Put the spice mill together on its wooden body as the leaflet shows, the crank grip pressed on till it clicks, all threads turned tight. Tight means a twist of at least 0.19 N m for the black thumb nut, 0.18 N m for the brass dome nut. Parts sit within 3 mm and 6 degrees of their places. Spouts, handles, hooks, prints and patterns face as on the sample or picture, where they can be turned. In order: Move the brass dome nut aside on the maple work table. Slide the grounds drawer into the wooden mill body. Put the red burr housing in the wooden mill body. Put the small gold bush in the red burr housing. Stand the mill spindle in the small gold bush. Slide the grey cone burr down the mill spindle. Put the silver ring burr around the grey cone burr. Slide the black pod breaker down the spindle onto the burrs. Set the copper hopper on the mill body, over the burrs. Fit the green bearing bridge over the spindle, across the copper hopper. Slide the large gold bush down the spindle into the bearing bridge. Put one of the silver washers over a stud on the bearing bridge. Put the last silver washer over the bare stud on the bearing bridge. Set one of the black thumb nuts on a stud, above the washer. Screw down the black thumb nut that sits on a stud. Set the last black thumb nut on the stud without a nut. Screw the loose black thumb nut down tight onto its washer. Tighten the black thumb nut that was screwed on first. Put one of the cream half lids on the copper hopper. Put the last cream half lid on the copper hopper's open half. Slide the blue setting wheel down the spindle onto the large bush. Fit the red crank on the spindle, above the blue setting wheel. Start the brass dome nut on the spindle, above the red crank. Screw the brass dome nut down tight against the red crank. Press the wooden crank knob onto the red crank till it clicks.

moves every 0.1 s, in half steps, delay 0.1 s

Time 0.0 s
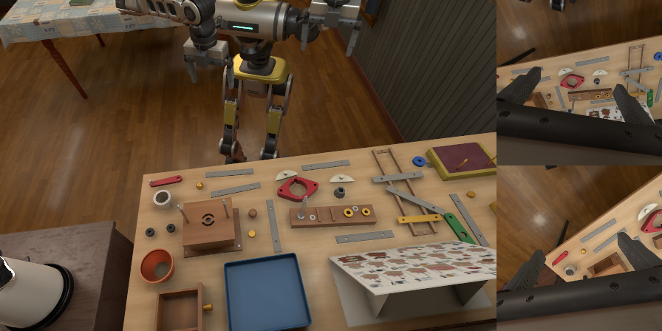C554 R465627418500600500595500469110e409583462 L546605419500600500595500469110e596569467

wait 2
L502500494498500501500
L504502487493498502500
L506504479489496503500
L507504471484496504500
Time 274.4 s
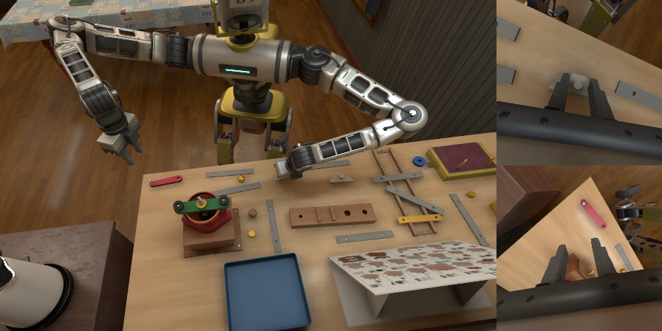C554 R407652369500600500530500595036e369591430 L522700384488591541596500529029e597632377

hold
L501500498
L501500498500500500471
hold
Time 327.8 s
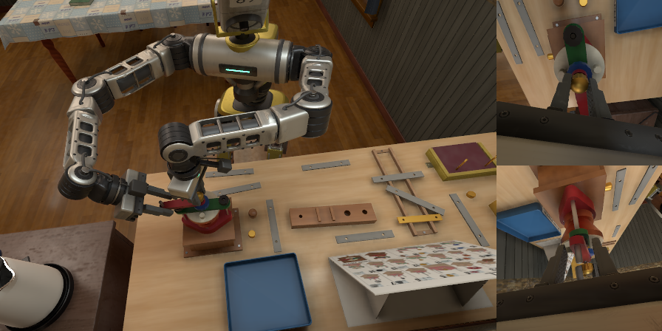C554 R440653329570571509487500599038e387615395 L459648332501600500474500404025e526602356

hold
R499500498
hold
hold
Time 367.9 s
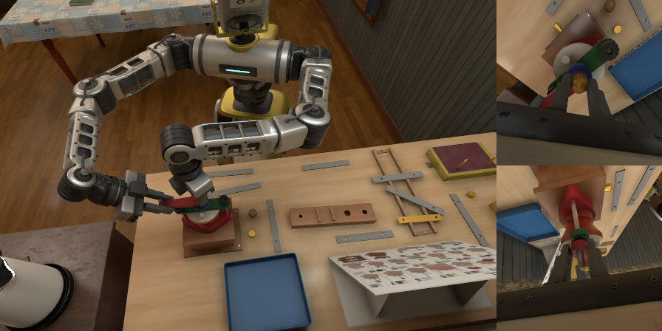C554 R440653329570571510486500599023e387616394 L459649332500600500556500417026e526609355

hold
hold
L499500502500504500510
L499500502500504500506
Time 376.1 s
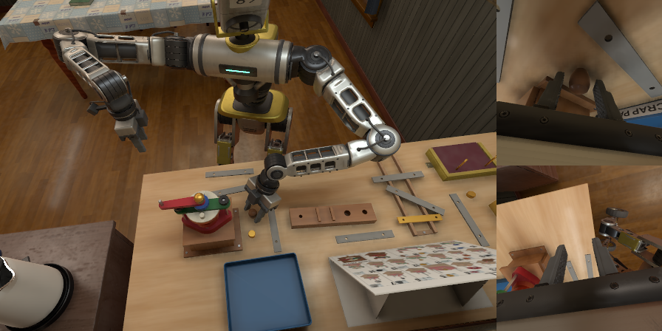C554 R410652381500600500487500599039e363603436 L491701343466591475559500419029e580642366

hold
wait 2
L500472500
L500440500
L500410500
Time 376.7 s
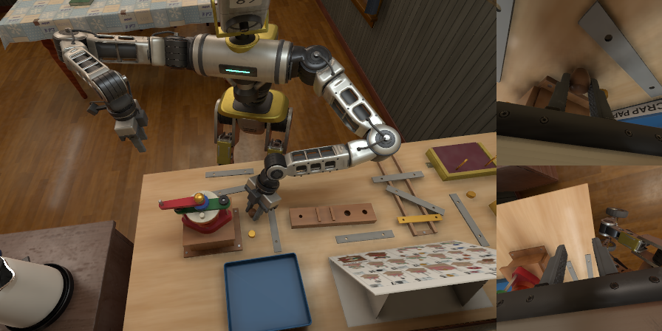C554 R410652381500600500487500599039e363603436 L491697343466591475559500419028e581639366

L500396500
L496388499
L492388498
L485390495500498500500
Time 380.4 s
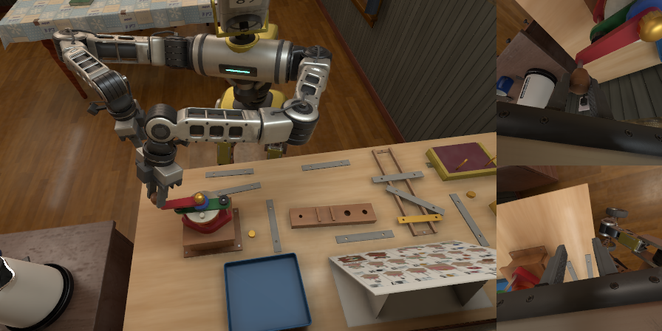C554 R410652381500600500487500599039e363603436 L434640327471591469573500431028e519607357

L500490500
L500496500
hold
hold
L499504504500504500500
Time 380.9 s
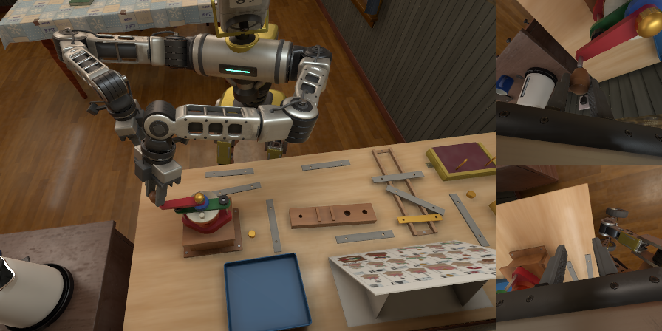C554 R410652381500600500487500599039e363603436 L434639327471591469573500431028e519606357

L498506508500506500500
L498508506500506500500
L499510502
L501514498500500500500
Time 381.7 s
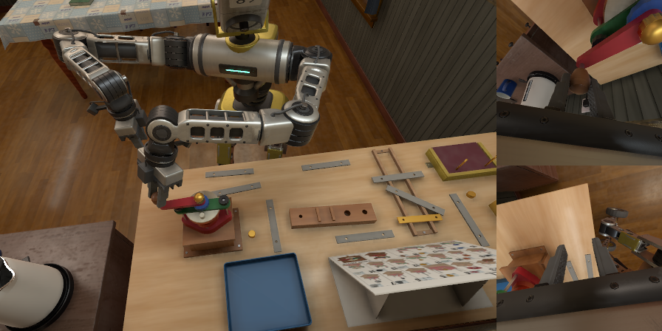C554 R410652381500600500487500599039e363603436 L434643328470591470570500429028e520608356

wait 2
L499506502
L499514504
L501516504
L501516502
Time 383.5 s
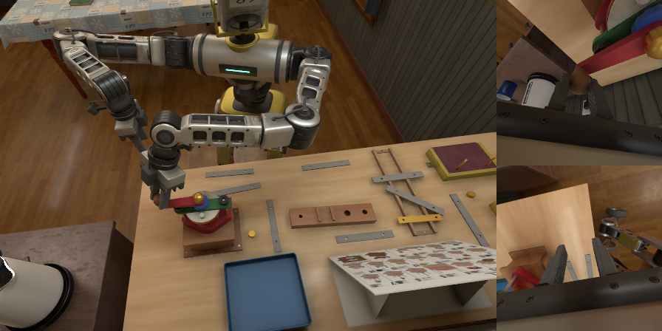C554 R410652381500600500487500599039e363603436 L433647328469590470570500429028e521611356

hold
hold
hold
L500498500
L500500500498500499513
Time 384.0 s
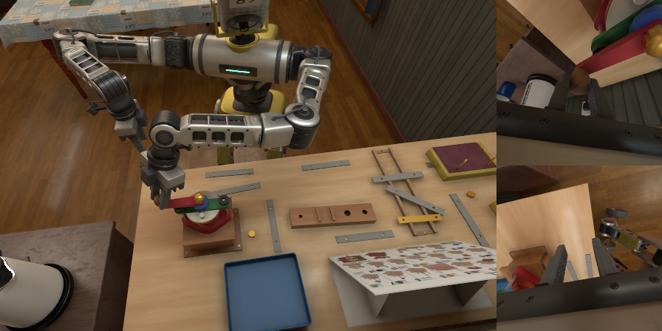C554 R410652381500600500487500599039e363603436 L434647328470591471570501429028e520610356

hold
hold
hold
R500502500500500500540 L499496502
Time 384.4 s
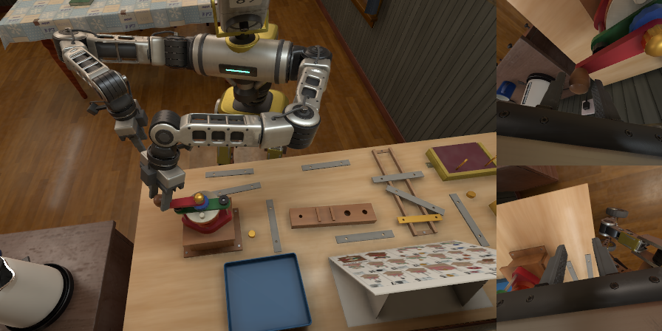C554 R410652381500600500487500599039e363603436 L434646328470590470570500429041e520610356

R500500500500500500540 L499472502
R500500500500500500540 L505448504
R500500500500500500532 L531440515
L560446528
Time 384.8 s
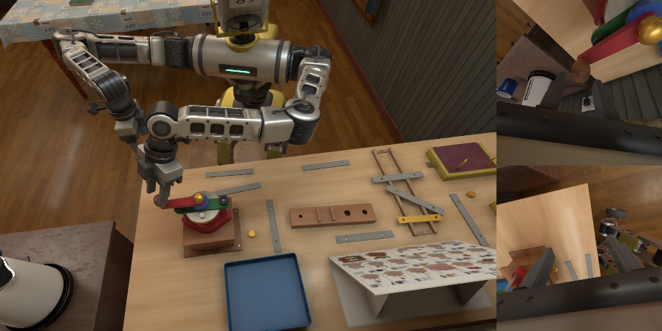C554 R410652381500600500487500599079e363603436 L436638330470590470570500429041e522606356

L575462537
L572480538502500501540
L556490529502500501540
L539494518501500498540
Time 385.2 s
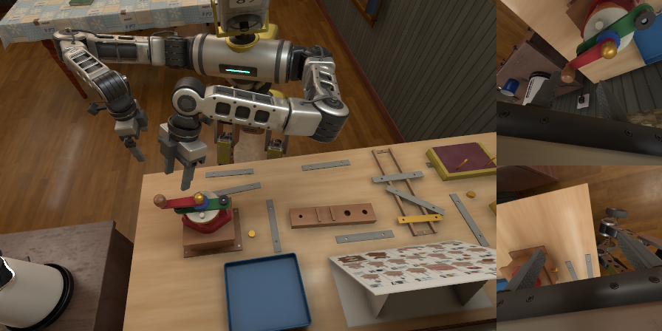C554 R410652381500600500487500599110e363603436 L451632337469590470570500429095e536604354

L518498509501500498529
hold
L500502500
hold
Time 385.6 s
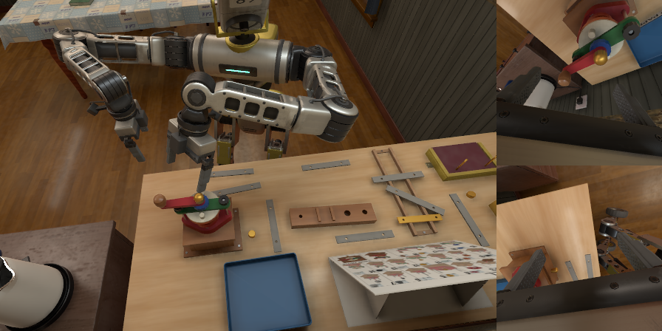C554 R410652381500600500487500599110e363603436 L453631338470590470570500429110e538603354

hold
hold
hold
hold
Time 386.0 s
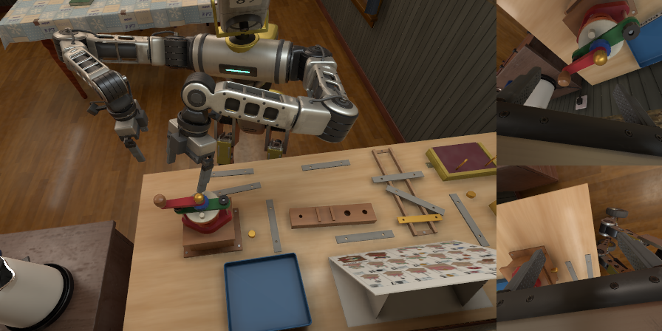C554 R410652381500600500487500599110e363603436 L453632338470591470570500429110e538603354

hold
hold
hold
hold
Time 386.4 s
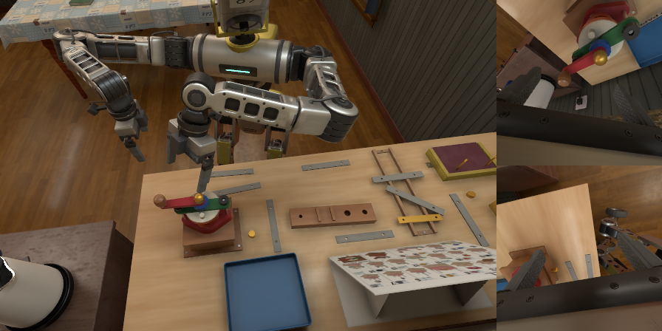C554 R410652381500600500487500599110e363603436 L453632338470591470570500429110e538603354

done
